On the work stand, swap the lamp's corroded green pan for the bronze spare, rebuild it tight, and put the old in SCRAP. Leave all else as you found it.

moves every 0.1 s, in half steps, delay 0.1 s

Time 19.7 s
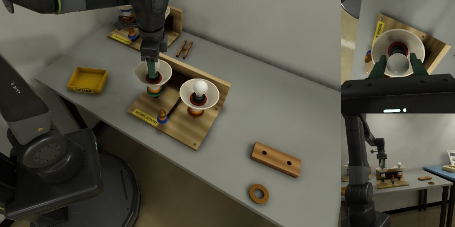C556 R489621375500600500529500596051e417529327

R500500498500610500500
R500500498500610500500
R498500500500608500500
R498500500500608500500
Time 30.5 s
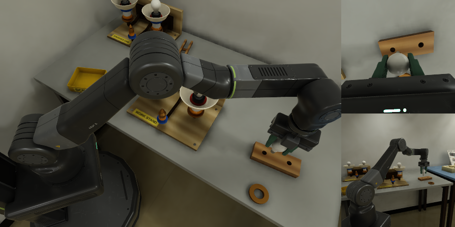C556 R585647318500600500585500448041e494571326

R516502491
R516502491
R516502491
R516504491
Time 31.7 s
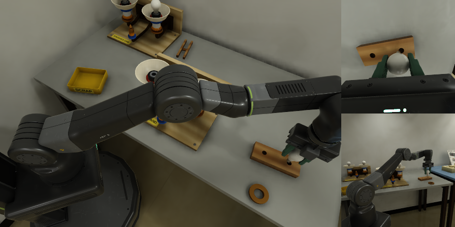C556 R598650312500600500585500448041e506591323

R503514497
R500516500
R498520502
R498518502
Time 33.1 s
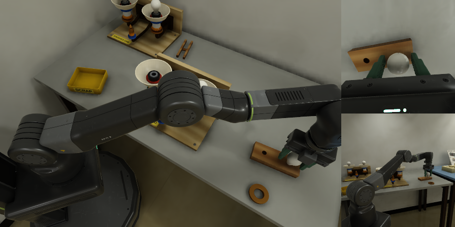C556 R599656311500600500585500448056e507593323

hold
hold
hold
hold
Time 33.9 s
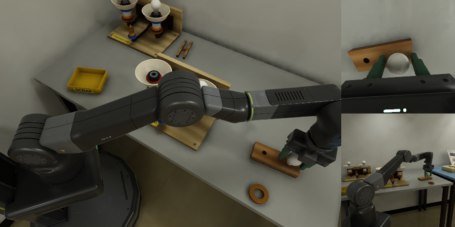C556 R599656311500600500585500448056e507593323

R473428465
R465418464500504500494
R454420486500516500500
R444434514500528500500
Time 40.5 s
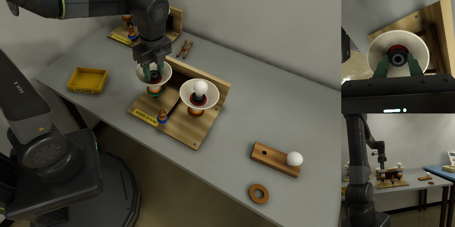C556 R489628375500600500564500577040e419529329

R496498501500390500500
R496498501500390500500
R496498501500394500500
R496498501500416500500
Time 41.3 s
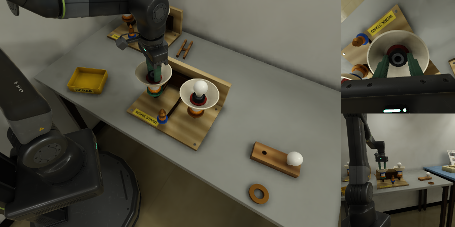C556 R489627375500600500451500587045e419529329

R498498500500576500500
R500500500500596500500
R500500500500606500500
R500498498500610500500
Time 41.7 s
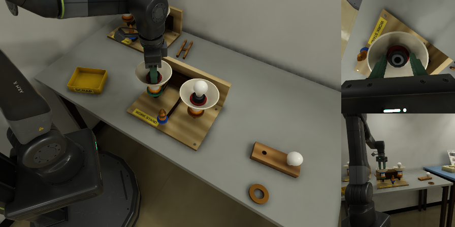C556 R488627376500600500508500600050e419529329

R500498498500608500500
R500500500500608500500
R500500500500610500500
R498500500500610500500
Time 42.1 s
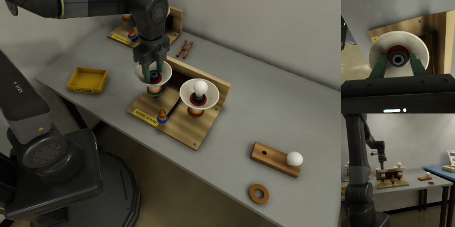C556 R489627376500600500580500560050e419529329

R498500498500608500500
R500498498500608500500
R500498500500610500500
R498500500500610500500
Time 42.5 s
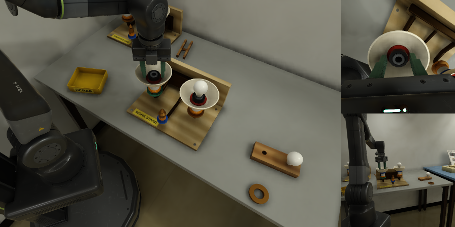C556 R489627375500600500600500492050e419529329

R498500500502608500500
R500500498502608500500
R500498498500610500500
R500498500500610500500
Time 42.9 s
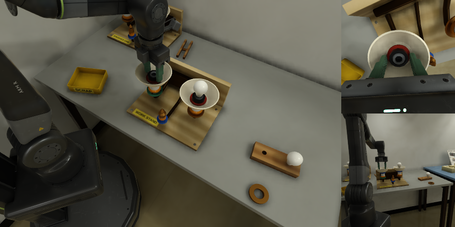C556 R489627375500600500552500414050e419529329

R498500500500608500500
R498500500502608500500
R500500500502610500500
R500498498500610502500
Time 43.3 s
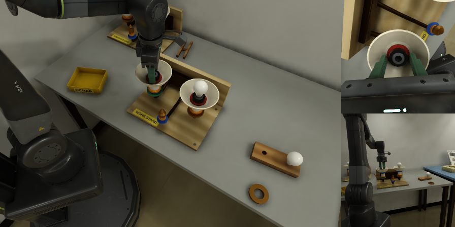C556 R488627376500600500471500404050e419529329

R500498498500610502500
R500500500500610500500
R498500500500608498500
R498500500500608500500
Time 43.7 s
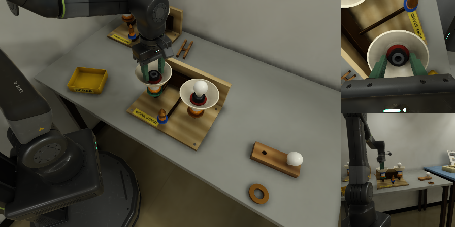C556 R489627375500600500414499449050e419529329

R498498498500608500500
R500500498500602500500
R500500500500588500482
R500500500500554500500
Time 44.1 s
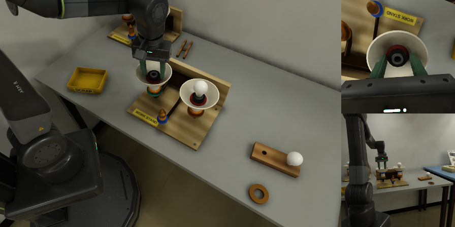C556 R488627375500600500406500535050e419529329

R500498500500520500500
hold
R498498500502502500500
hold
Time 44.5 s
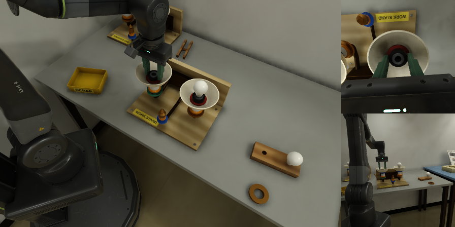C556 R489627375500600500413500550040e419529329

R498498500500500500500
hold
hold
R498498500500458500500
R498498500500416500500
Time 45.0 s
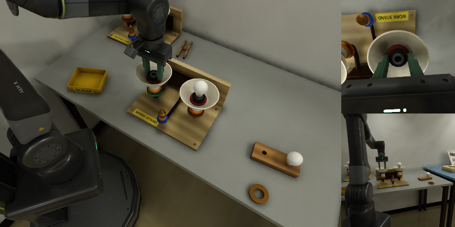C556 R489627375500600500408500539040e419529329

R498498500500400500500
R498498500500394500500
R498498500500392500500
R498498500500390500500
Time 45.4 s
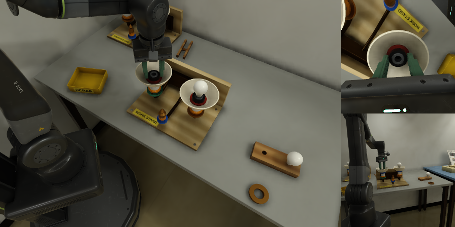C556 R489627375500600500408500461040e419529329

R498498500500390500500
R498498500500392500500
R498498500500392500500
R498498500500390500500
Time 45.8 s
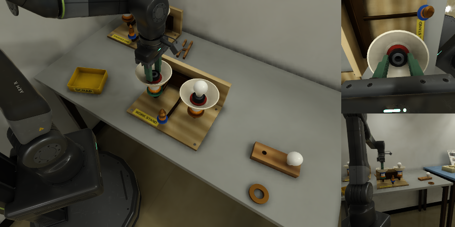C556 R489627375500600500467500406040e419529329

R498498500500390500500
R498498500500390500500
R498498500500390498500
R498498500500390500500
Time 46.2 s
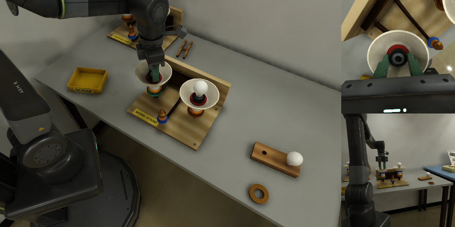C556 R489627375500600500539500408040e419529329

R498498500500392500500
R498498502500392500500
R498498502500390500500
R498498502500390500500
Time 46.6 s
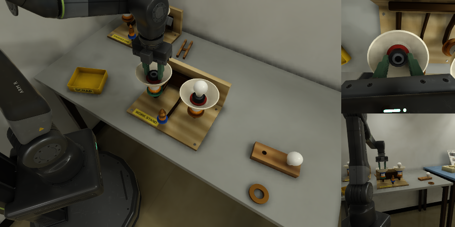C556 R489627375500600500597500477040e419529329

R498498502500390500500
R498498502500390500500
R498498502500392500500
R498498502500392500500
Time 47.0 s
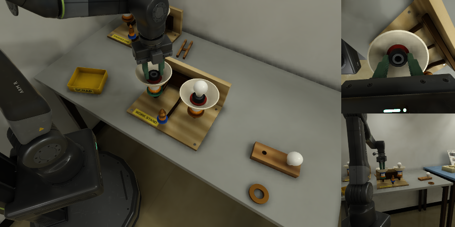C556 R489627375500600500587500548040e419529329

R498498502500390500500
R498498502500390500500
R498498502500390500500
R498498502500392500500
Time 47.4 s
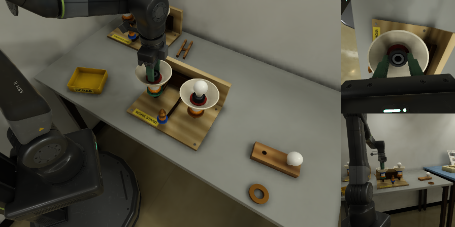C556 R489627375500600500523500597040e419529329

R498498502500398500500
R496498499500408500510
R496498499500446500500
R496498499500492500500
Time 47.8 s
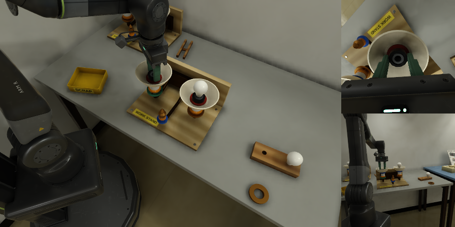C556 R489627375500600500453500588040e419529329

R498498500500538500500
R500500500500576500500
R500500500500596500500
R500500498500606500500
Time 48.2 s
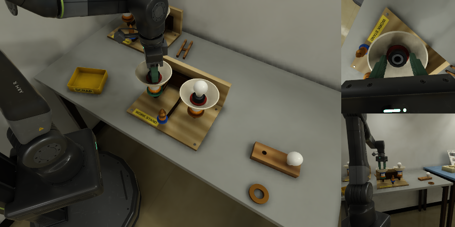C556 R488627376500600500498500600050e419529329

R500498498500608500500
R500498500500608500500
R498500500500610500500
R498500500500610500500
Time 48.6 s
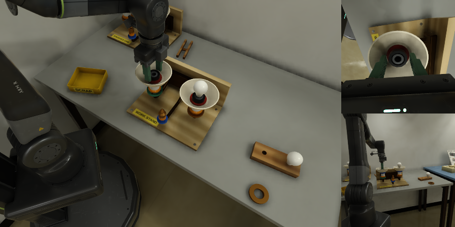C556 R489627376500600500565500576050e419529329

R500500498500610500500
R500498498500608500500
R500498500500608500500
R498500500500610500500
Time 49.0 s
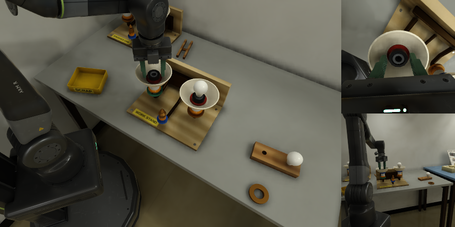C556 R489627375500600500600500502050e419529329

R498500500500610500500
R500500500502608500500
R500498498502608500500
R500498498500610500500
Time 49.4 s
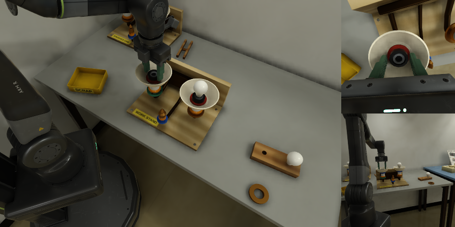C556 R489627376500600500568500427050e419529329

R498500500500610500500
R498500500500608500500
R500498498500608500500
R500498500500610500500
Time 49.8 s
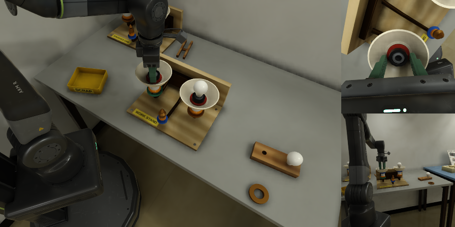C556 R489627375500600500481500402050e419529329

R500500500500610500500
R498500500502608500500
R498500498502608500500
R500500498500610500500
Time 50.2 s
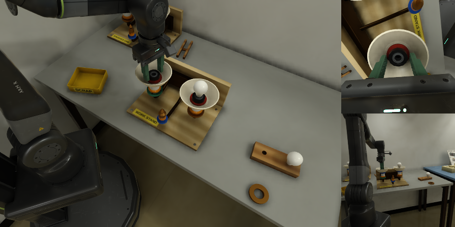C556 R488627376500600500420500439050e419529329

R500500500500610500500
R500498500500608500500
R498498498500600500500
R498500498500588500482
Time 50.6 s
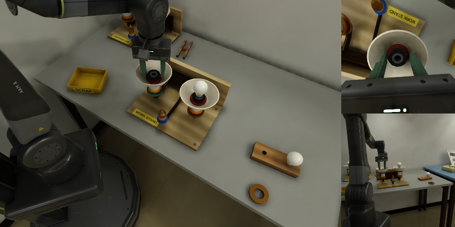C556 R489627375500600500402500518050e419529329

R500500500500556500500
R500500500500522500500
hold
hold
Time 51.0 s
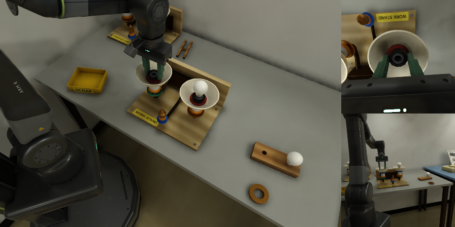C556 R489627375500600500414500550040e419529329

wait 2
R498498500500458500500
R498498500500418500500
R498498500500400500500
R498498500500392500500
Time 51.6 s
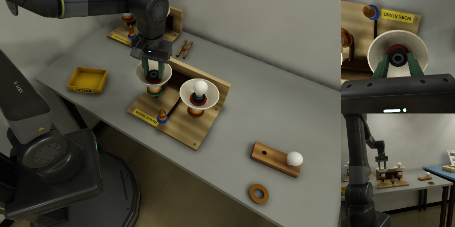C556 R489627375500600500401500512040e419529329

R498498500500390500500
R498498500500392500500
R498498500500392500500
R498498500500390500500
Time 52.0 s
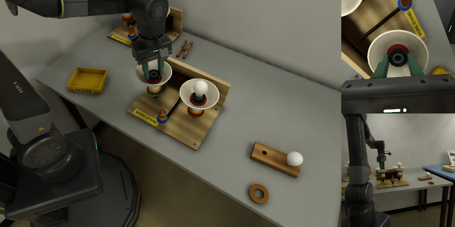C556 R489627375500600500418500443040e419529329

R498498500500390500500
R498498500500390500500
R498498500500390500500
R498498500500392500500
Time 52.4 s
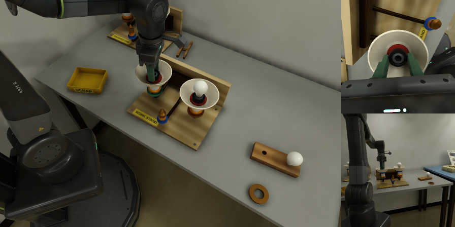C556 R489627375500600500498500400040e419529329

R498498500500392500500
R498498500500390500500
R498498500500390500500
R498498502500390500500
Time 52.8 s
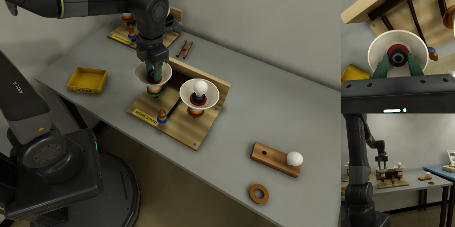C556 R489626375500600500565500424040e419529329

R498498502500390498500
R498498502500392498500
R498498502500392500500
R498498502500390498500
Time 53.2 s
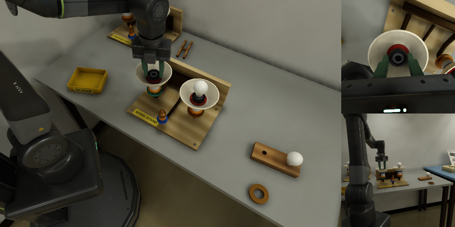C556 R489626375500600500600500498040e419529329

R498498502500390498500
R498498502500390500500
R498498502502390500500
R498498502502392500500
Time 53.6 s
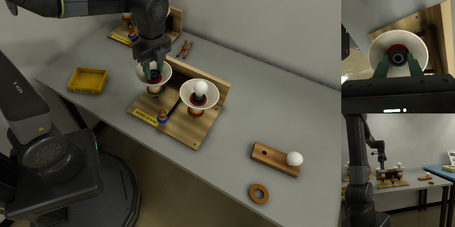C556 R489626375500600499568500573040e419529329

R498498502500392500500
R498498502500392500500
R496498501502396500500
R496498499500408500510
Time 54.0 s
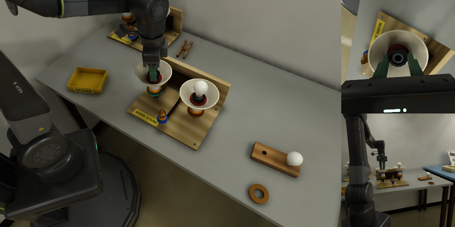C556 R489626375500600500492500600040e419529329

R496498499500446500500
R496498499502492500500
R498498500500538500500
R498498500500576500500
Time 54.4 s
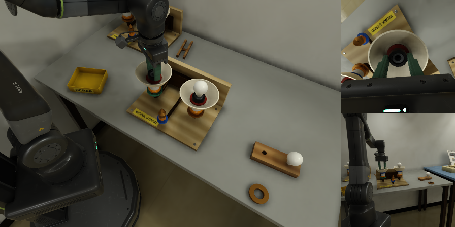C556 R489626375500600500457500590050e418529329

R500500500500596500500
R500500500502606500500
R500500500502608500500
R498498498500610502500
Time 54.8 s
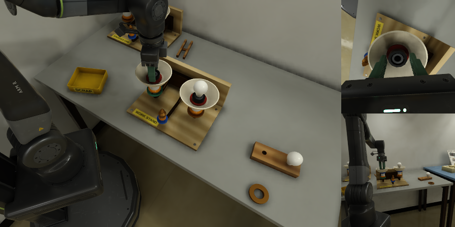C556 R489626376500600500529499596050e418529328

R498498498500610502500
R500500500500608500500
R500500500500608500500
R498500498500610500500
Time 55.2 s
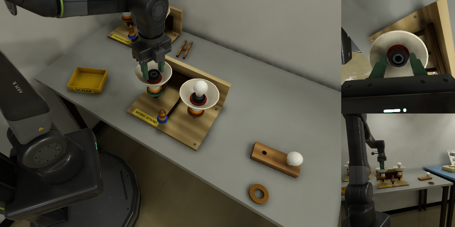C556 R489626375500600500586500552050e418529329

R498500498500610500500
R500498500500608500500
R500498500500608500500
R498500500500610500500
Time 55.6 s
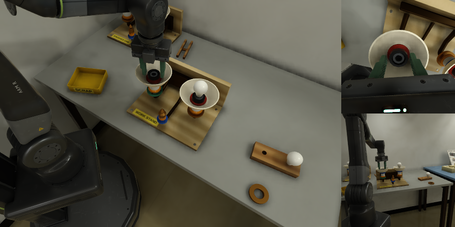C556 R489626375500600500592500461050e418529329

R498500500502610500500
R500500498502608500500
R500498498500608500500
R500498500500610502500
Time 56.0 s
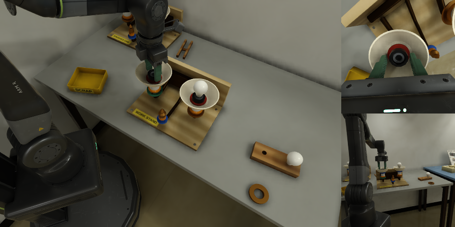C556 R489626375500600500533500406050e418529328

R500500500500610500500
R498500498500610500500
R498500500502608500500
R500500500502608500500
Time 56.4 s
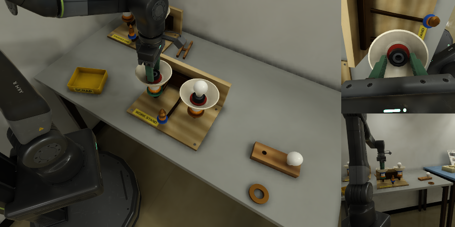C556 R488626375500600500451500413050e418529329

R500500498500610500500
R498498498500610500500
R498498500500608500500
R500498500500608500500
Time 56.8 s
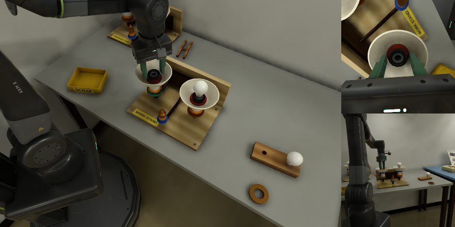C556 R488626375500600500403500477050e418529329

R500500500500602500500
R498500498500588500482
R498500498500554500500
R500498500500522500500
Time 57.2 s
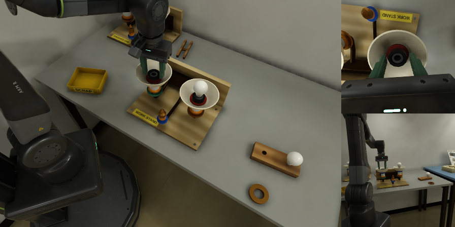C556 R488626375500600500411500546050e418529329

hold
hold
hold
hold
R498500500502472500500
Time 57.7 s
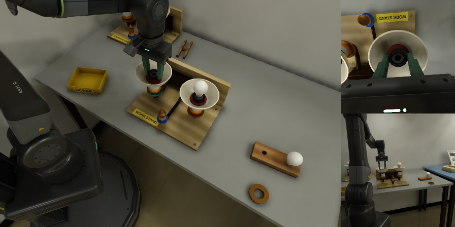C556 R489626375500600499414500551040e419529329

R498500500502444500500
R498500500500418500500
R498500500500400500500
R498498500500392500500
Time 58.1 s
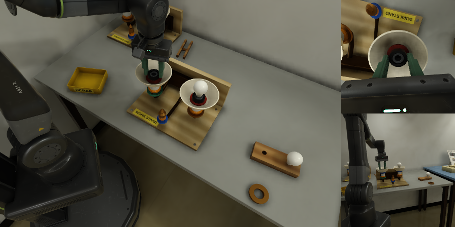C556 R489626375500600500401500514040e418529329

R498498500500390500500
R498498502500390500500
R498498502500392500500
R498498500500392500500
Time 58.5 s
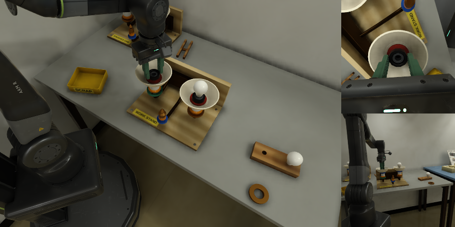C556 R489626375500600500423500436040e418529329

R498498500500390500500
R498498500500390500500
R498498500500390500500
R498498500500390500500
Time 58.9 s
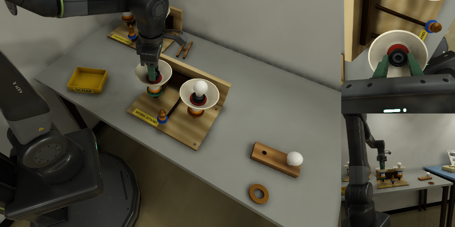C556 R489626375500600500506500400040e418529329

R498498500500394500500
R498498500500412500500
R498498500500434500500
R498496500500464500500
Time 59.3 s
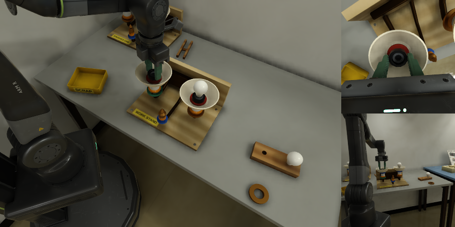C556 R489626375500600500571500429040e418529329

R498494500500488500500
hold
hold
hold
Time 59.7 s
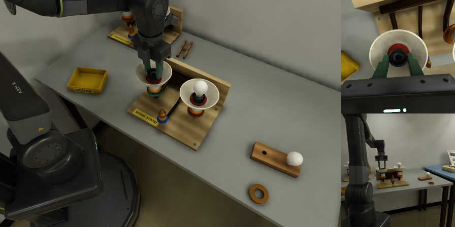C556 R489625375500600500578500437040e418529328

hold
hold
R500500498
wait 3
R498476498
R495454503
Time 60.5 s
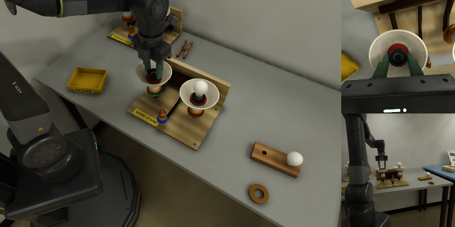C556 R489625375500600500578500437040e418529328

R475454521500498500500
R452466541500496500500
R434482555500496500500
R426496564500496500500
